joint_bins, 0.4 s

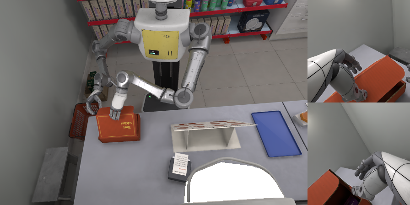R joints -21 51 -15 126 -27 -35 148, 507 -378 934, 74 54 -39, 59 -81 1, 27, tips 15 30 134, 25 73 135, 7 73 135, -11 67 131. L joints 69 6 -73 107 24 -99 106, 528 -223 1002, 9 -25 -97, -100 1 -9, 54, tips 13 -15 134, 25 -86 136, 7 -86 136, -11 -87 131. Torso joints 742. Base. Camera 952 155 1886, -50 -15 -85, -17 98 -7

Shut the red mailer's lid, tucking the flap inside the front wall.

120 173 148 96 159 216 125 64 128 128 128 128 128 128 128 127 128 128 128 128 131 130 123 129 129 131 133 133 128 128 128 128 128 128 128 128 128 128 128 128 129 128 128 128
